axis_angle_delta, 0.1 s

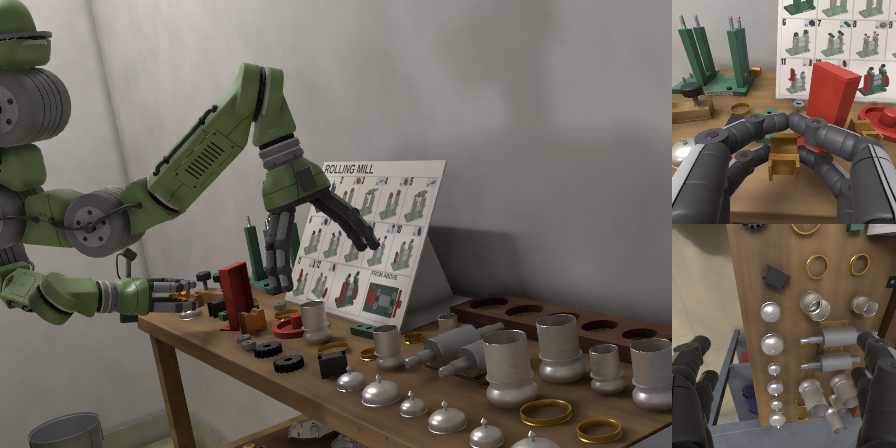R 381 -500 183, 14 -15 -98, 99 1 14, 126, tips 18 -74 147, 18 74 147, -18 74 147, -18 -74 147. L 349 9 79, 97 3 -24, 3 -100 0, 0, tips 19 9 140, 18 -3 139, -18 -17 146, -18 18 146. Base. Camera -176 -1554 430, 48 86 -16, 85 -50 -17

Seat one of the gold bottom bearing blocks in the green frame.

right position: -0.1 0.0 0.0; rotation: -0.48 -0.87 0.02 0.1; index: 0.0 0.0 0.0; middle: 0.0 0.0 0.0; ring: 0.0 0.0 0.0
left position: -0.1 0.0 0.1; gripper: 1.8; thumb: 0.0 1.1 0.5; index: 0.0 -1.5 0.7; middle: 0.0 0.5 -0.1; ring: 0.0 -0.5 -0.1
base: -0.3 -0.9 0.0
